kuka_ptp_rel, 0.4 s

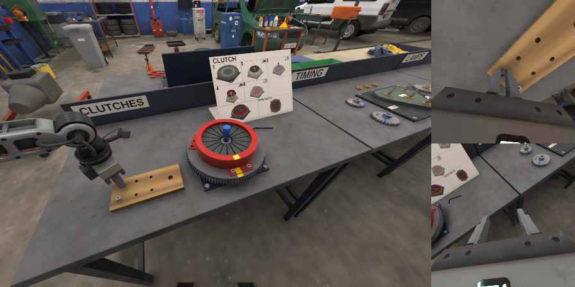R joints 96 123 -83 120 -89 52 3, 344 -530 228, 76 -7 -64, -9 -100 0, 60. L joints 88 70 -103 118 -98 77 10, 370 297 33, 0 0 -100, -63 -77 0, 12. Torso joints 422. Base. Head 0 44. Camera 122 0 439, 72 0 -70, 0 -100 0

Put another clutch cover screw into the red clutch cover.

L: PTP_REL {A1 0.85, A2 0.36, A3 0.71, A4 0.47, A5 0.91, A6 1.23, A7 -0.09}
L: GRIP(0.0)
